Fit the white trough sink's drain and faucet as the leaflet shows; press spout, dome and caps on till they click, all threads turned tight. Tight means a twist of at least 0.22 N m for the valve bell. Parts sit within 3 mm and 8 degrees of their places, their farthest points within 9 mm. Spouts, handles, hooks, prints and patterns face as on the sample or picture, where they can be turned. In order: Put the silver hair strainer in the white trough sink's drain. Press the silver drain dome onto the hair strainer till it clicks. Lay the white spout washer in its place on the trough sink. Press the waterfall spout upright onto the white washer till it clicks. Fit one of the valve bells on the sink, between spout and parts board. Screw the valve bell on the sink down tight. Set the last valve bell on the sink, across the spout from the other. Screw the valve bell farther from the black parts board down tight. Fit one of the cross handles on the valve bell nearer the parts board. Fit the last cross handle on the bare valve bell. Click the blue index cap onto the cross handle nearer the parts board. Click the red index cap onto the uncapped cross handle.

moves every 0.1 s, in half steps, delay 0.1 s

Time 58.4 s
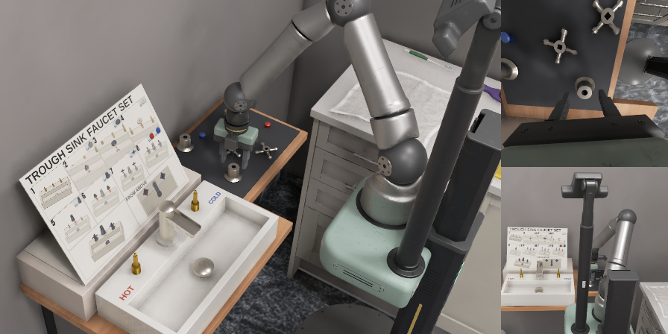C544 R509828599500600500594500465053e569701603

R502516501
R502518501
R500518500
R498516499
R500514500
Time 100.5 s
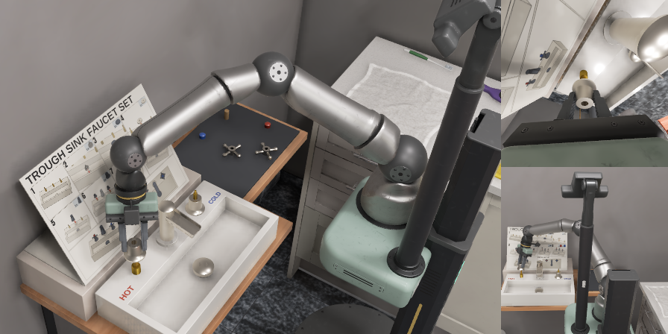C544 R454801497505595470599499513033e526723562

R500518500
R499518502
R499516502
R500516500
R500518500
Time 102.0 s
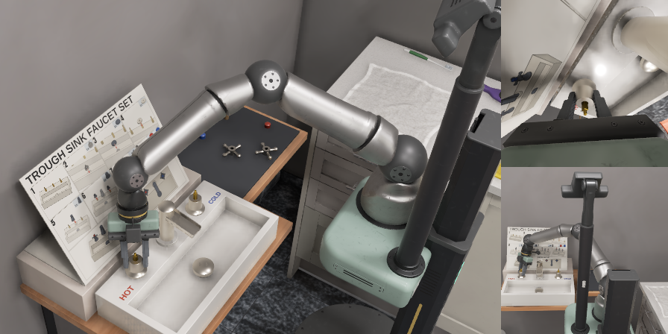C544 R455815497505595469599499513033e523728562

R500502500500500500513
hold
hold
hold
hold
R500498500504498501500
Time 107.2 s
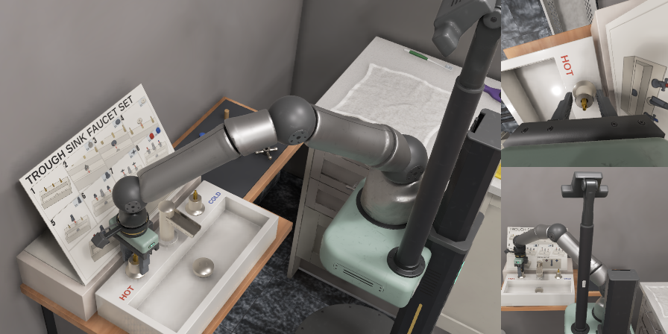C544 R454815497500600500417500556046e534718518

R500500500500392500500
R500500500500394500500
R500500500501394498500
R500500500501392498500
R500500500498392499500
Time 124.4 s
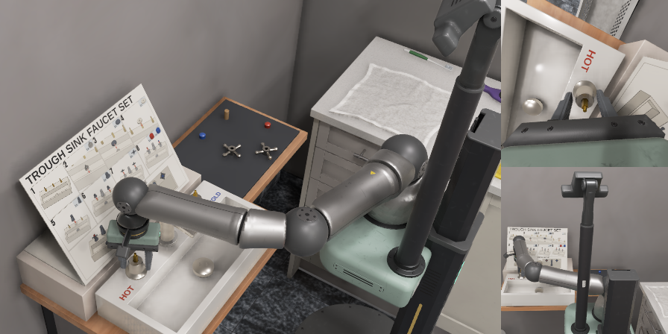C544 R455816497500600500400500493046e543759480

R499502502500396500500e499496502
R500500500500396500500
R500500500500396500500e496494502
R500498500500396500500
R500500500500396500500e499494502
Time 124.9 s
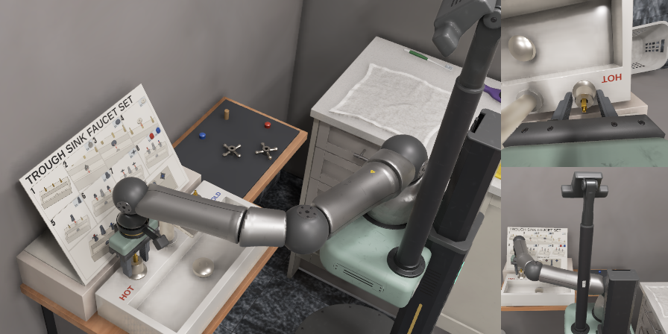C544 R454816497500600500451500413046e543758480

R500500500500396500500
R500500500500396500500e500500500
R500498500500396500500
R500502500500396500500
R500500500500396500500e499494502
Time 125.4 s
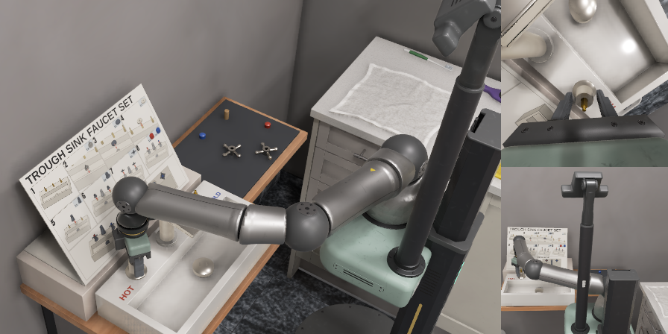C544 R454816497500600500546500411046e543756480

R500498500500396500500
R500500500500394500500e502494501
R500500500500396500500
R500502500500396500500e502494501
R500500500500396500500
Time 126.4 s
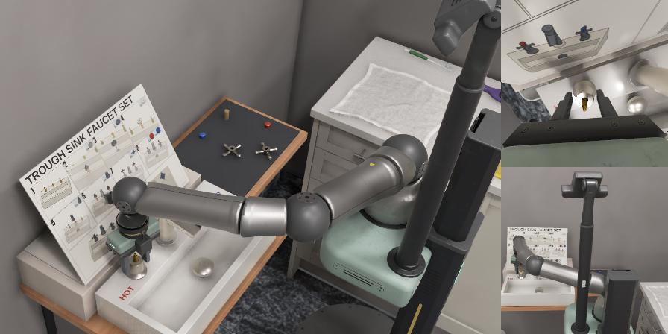C544 R454816497500600500564500577046e543751482

R500498500500462500500
R501502503500476500500e500470512
R501506506500480500500e491420539
R502500501500478500500e488398559
R499494494499476502500e488418559
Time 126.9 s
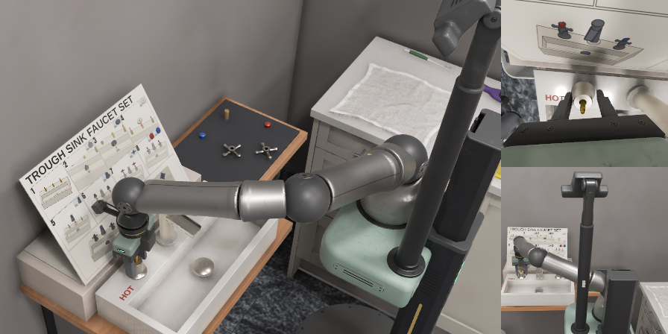C544 R455817498501600500534500594046e542741486

R501498496500476500500e487442556
R501500498500478500500e486452555
R500498500500476500500e483458558
R500500500500468500500e477458576
R500500500500460500500e469462595
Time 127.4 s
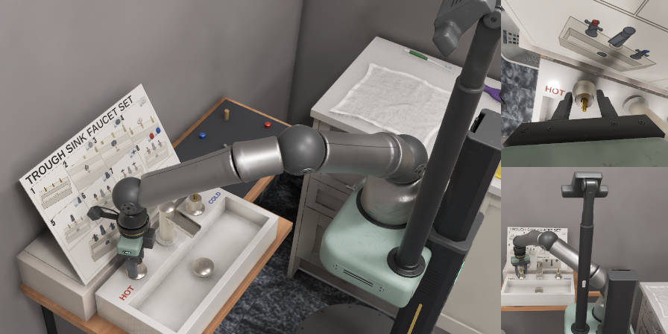C544 R455816497500600500510500599046e538724502

R500500500500454500500e467472602
R501500498500452500500e467488602
R501498496498462499500e475498579
R499496497
R501500496500496500500
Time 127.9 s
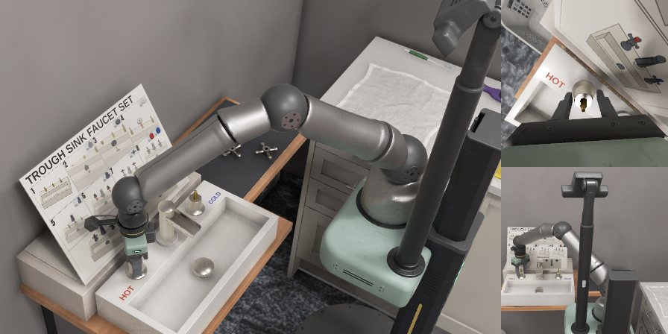C544 R454816497500600500473500596046e530718527

hold
hold
R502500501500546500460e499500509
R500500500500592500460
R500500500500608500465
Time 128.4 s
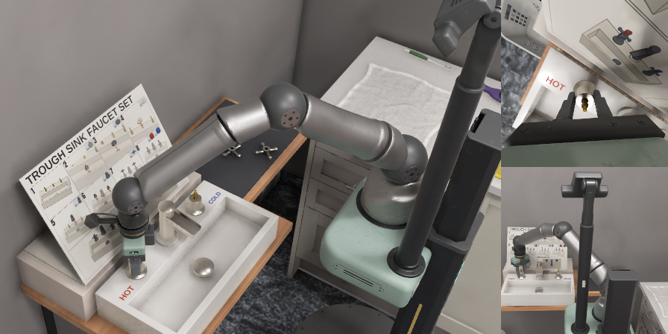C544 R454816497500600500496500600034e530718528

R501500498500604500500
R501500498500580500500
R499500502500466500500
hold
hold
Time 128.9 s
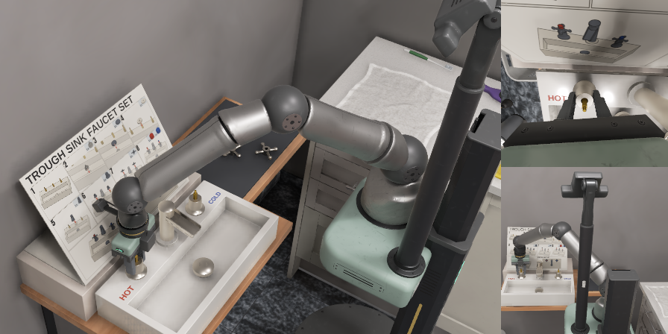C544 R454816497500600500532500595033e531718526

hold
hold
R500500500500522500500
R500500500500546500500
R500500500500556500500
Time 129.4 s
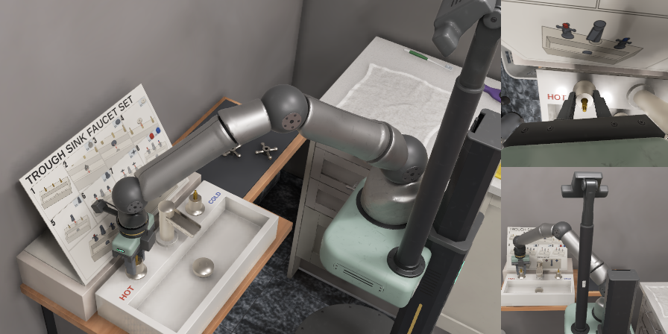C544 R454816497500600500541500591033e531718527

R500500500500554500500e506500480
R500500500500548500500
R500500500500540500500
R500500500500526500500
R500500500
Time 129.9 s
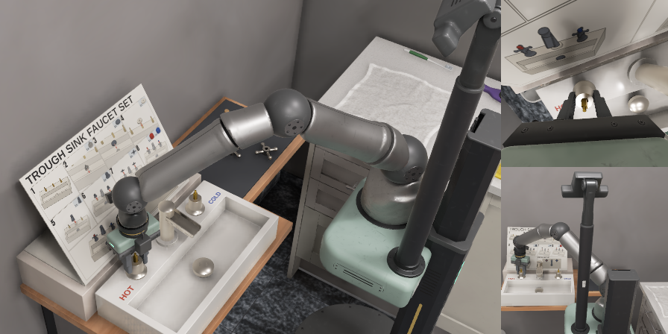C544 R454816497500600500574500567033e532718523

hold
hold
R500500500500504500518
hold
hold
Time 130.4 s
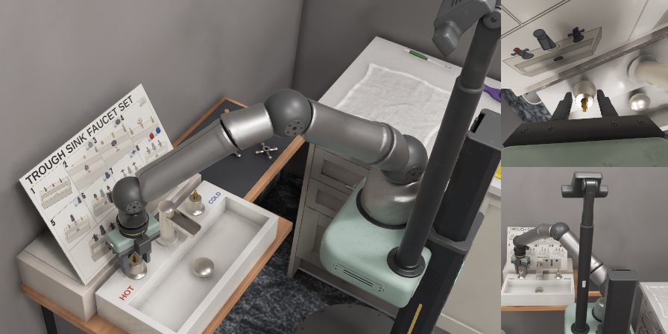C544 R454816497500600500576500565051e532718523

hold
hold
hold
R500486500
R500468500
R501440503
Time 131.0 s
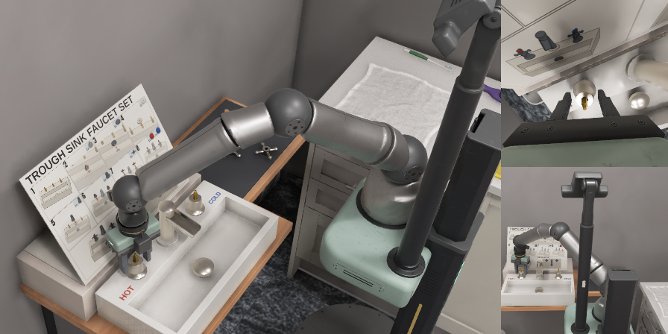C544 R454814497500600500576500565051e532718523

R507418507500502500497
R526412522500506500500
R544420538501512498500
R559434553501516498500
R569448562500518500500e571428527
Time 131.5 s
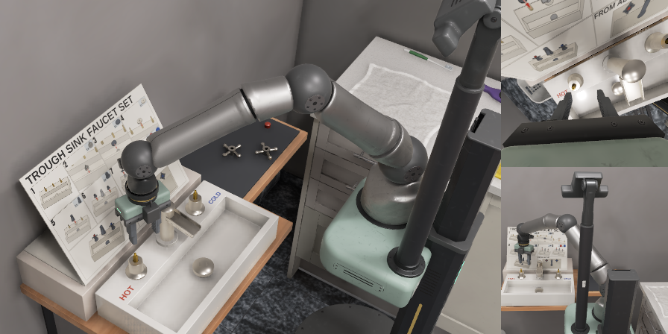C544 R461793503500600500580500560048e541705527

R573462571500520500500
R572474576501522498500
R569490581501524498500
R567504584500522500500
R563516586500522500500
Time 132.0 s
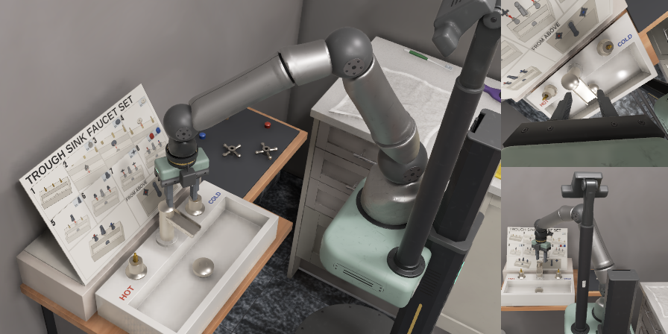C544 R481786524500600500591500542048e560688536

R558522588501522498500
R555526588501522498500
R552530589501522498500
R548532591500522500500e517490518
R545532592500522500500
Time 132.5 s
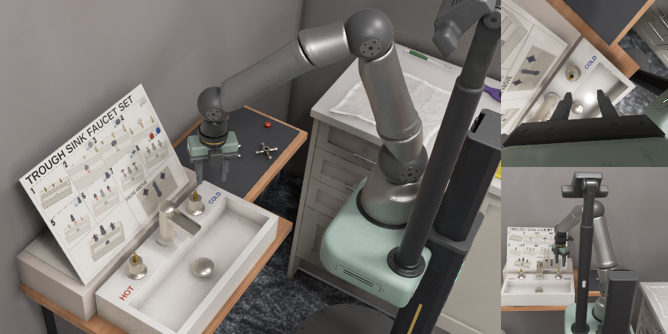C544 R496793548500600500598500522048e570682545

R545530592500522500500
R544532593501522498500
R543532595501522498500
R540532596500522500500
R540532596500522500500
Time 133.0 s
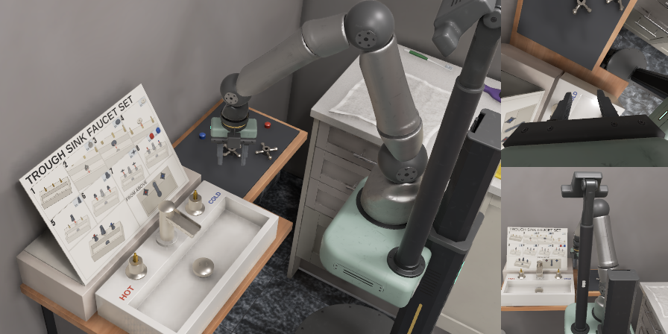C544 R508802574500600500600500501048e571681551

R542532594500522500500
R542530594502522501500e483510530
R543530595503522499500e480514530
R544532593501522498500e479516539
R544532593500522500500e481518547
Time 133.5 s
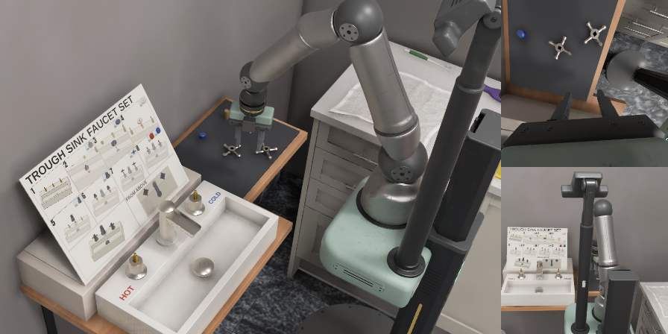C544 R520810600500600500598500480048e567684560

R545532592500522500500e482518550
R546534587500520500500e482522553
R539542576502518501500
R531548558502514501500
R517544533500508500500
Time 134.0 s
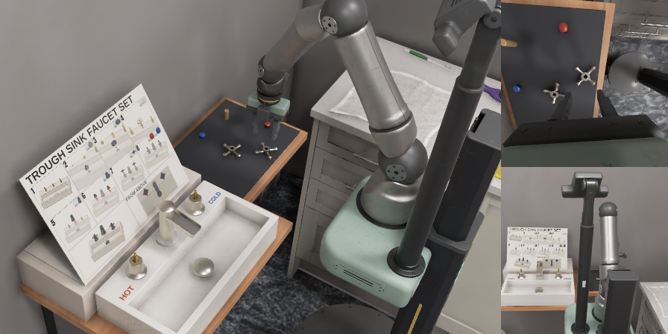C544 R531821623500600500592500461048e562690575

R507534512
R501518503
R500506500
hold
hold
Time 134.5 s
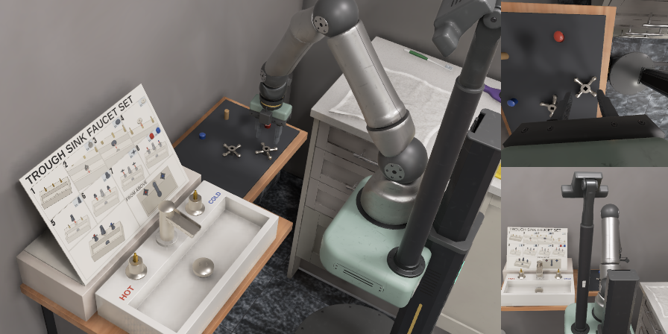C544 R533827626500600500591500459048e558694581

hold
hold
R500506500
R501512498
R499516497501502498500
R499516497
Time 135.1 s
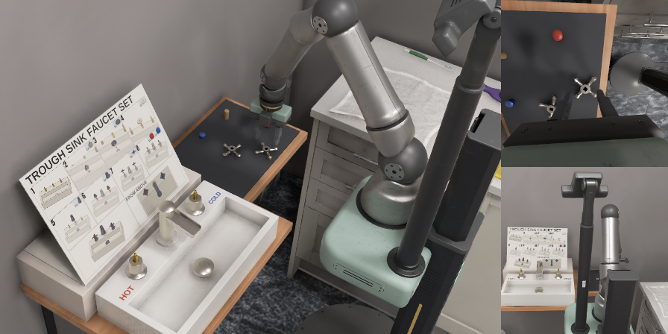C544 R533829626500600500591500459048e558695582

R501518498
R503518499
R500518500500502500500
R498518499
R500518500
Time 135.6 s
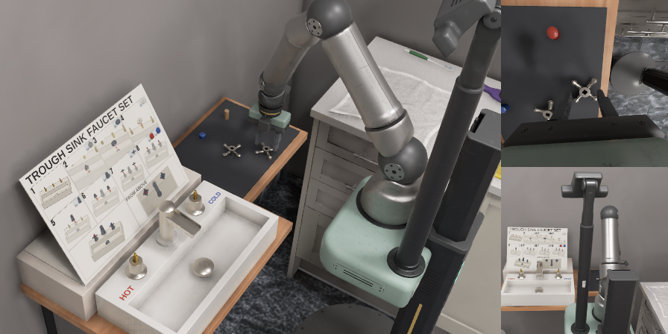C544 R533833626501600500591499458048e555697583

R500516500
R500516500
R500518500
R500516500
R500512500
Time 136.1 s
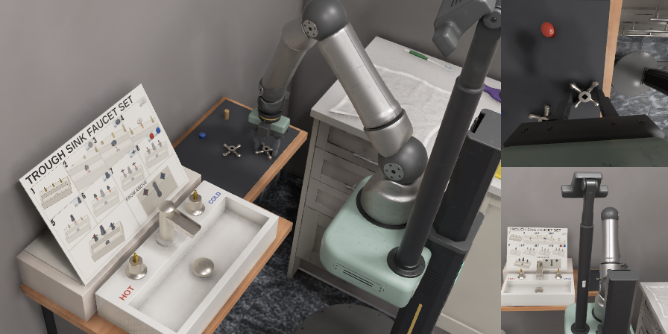C544 R533838625501600500591499458048e553700586

hold
hold
R500502500500500500460
R500502500500500500460
R500500500500500500460
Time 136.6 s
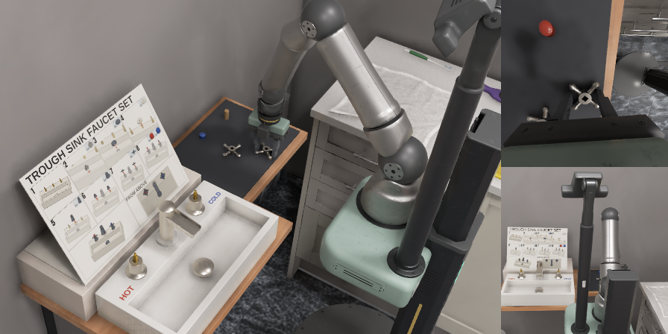C544 R533840625501600500591500458034e553701587

R500500500500500500490
R500500500500500500490
R500500500500500500490
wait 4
R500486500
R499468497e508480477
R491446485500506500500e513468454
R480432468502512501500e517460437
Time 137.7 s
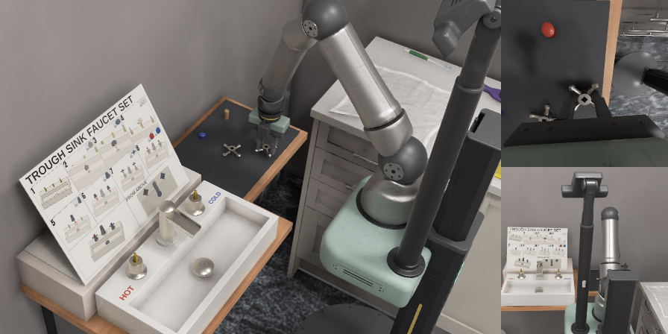C544 R533836625501600500591500458033e554699585

R467436445500518500500e512464427
R454448427500524500500e505472422
R448458418500526500500e504480424
R449458417500526500500
R448460418498528499500
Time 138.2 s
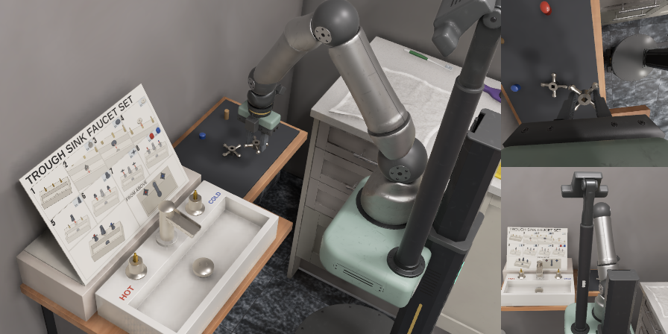C544 R523821609500600501581500442033e557690566

R448460418498528499500
R448460418500528500500
R449458417500528500500
R447458416500528500500e512494446
R446460417500528500500e508496448
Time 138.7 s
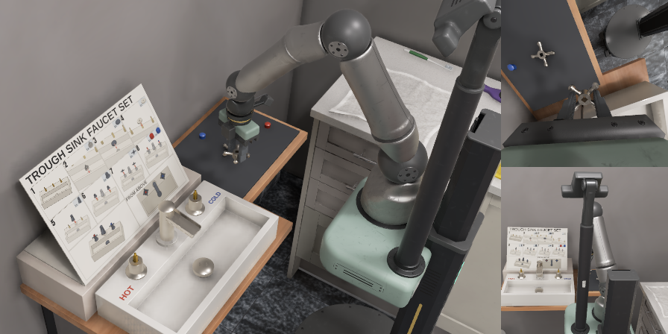C544 R509810587501600501563500423033e561687549

R449460417500528500500e508500455
R450460420499528502500e508500458
R449460417499528502500
R448460418498528499500
R450468422498526499500
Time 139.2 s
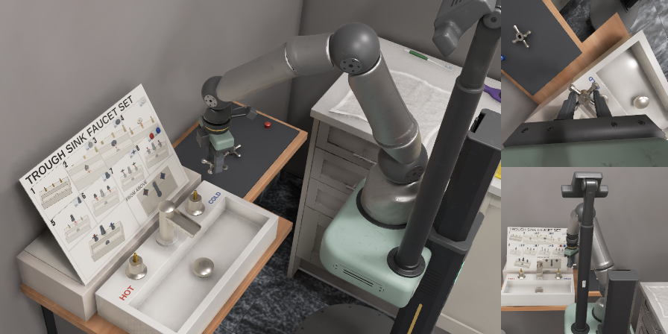C544 R495798564500600501541500409033e563686536

R456482428500524500500
R471512453500516500500
R487536480
R497536498
R500522500
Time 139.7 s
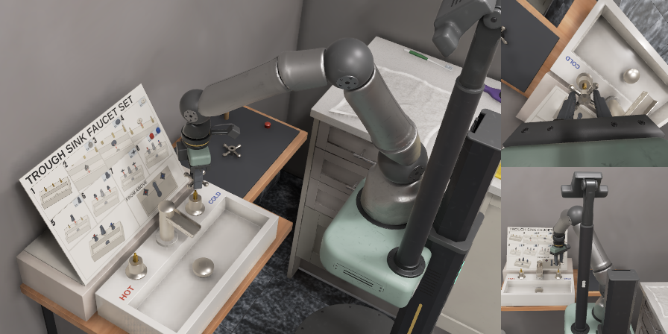C544 R486798549501600500524500403033e559690529

R500510500
R500504500
hold
hold
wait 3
R500506500
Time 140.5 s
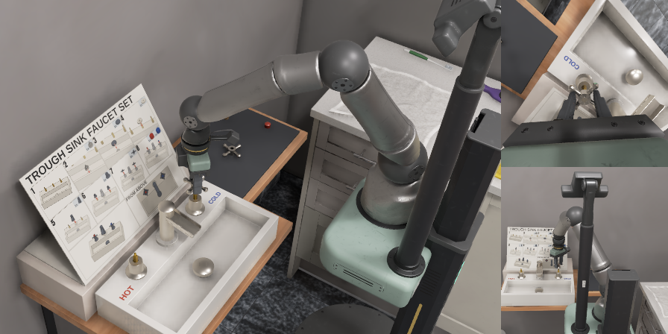C544 R485801549501600500524500403033e557691529

R499512502
R499514502e493508493
R500512500
R501512498
R500512500
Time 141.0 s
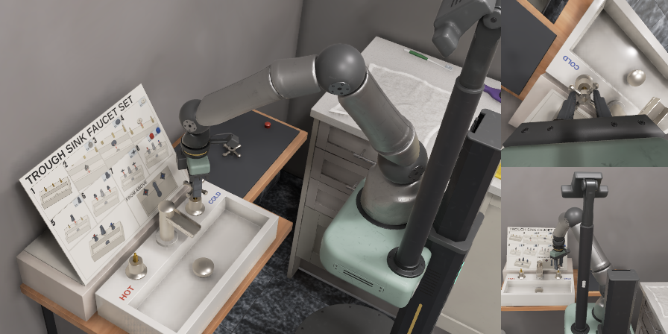C544 R485804549501600500525500403033e556693528

hold
R500502500
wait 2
R500508500
R500518500
R500526500
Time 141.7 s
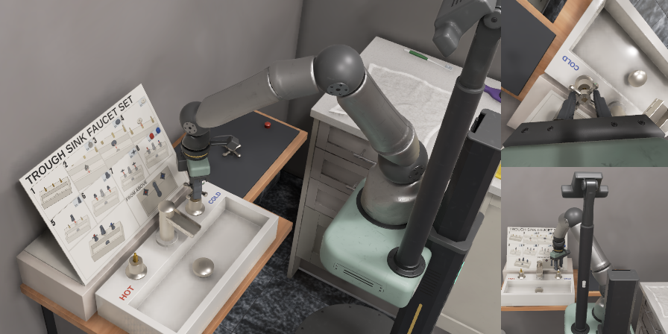C544 R485805549500600500524500403033e555693528

R500532500500500500500
R500532500
R500532500
R500530500
R500526500
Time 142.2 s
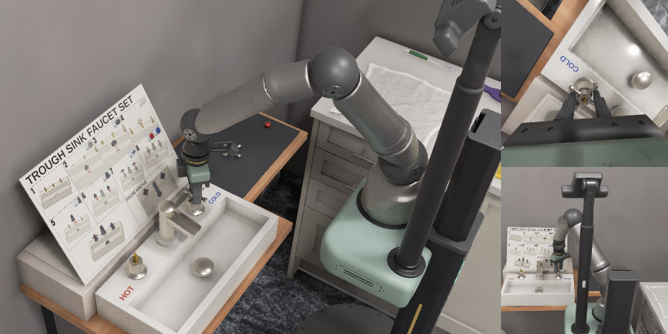C544 R485810549500600500524500403033e553695528

R500526500
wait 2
R500512500
R500502500
R500500500
R500500500500500500518
